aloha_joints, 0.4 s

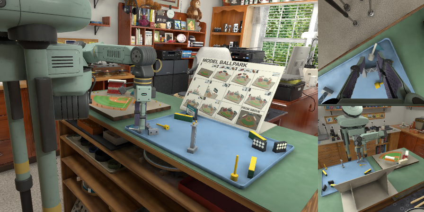R joints -65 106 63 145 59 91 127, 466 -57 43, 0 0 -100, 51 86 0, 31. Torso joints 608. Base. Camera -66 -699 349, 67 69 -27, 73 -68 5
[-1.141, 1.857, 1.104, 2.526, 1.027, 1.592, 2.220, 0.26, 0.608, 0.000, 0.000, 0.000]

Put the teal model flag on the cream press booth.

[-1.141, 1.845, 1.153, 2.552, 1.074, 1.565, 2.193, 0.26, 0.608, 0.000, 0.000, 0.000]
